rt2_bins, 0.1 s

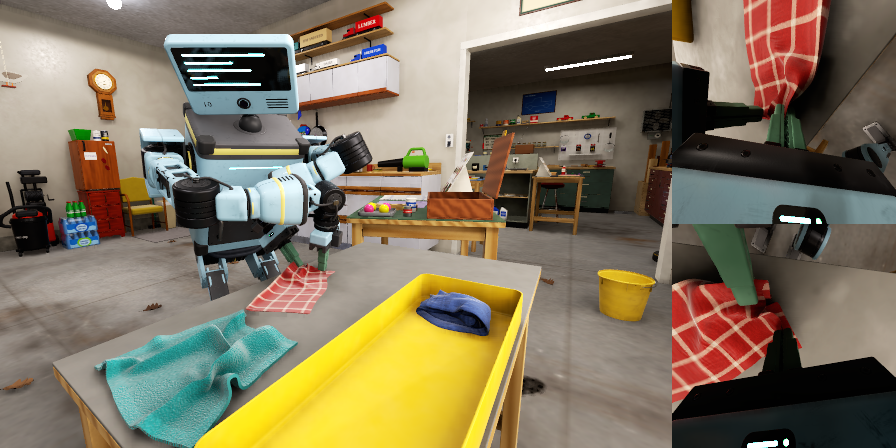R 412 92 24, -27 4 -96, -60 78 20, 2. L 375 31 31, 53 31 -79, -68 -40 -61, 2. Base. Camera 1165 -348 302, -83 54 -18, 55 84 -2

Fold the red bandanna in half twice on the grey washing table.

0 131 131 128 128 128 128 255 128 128 128 128 128 128 242 128 128 128
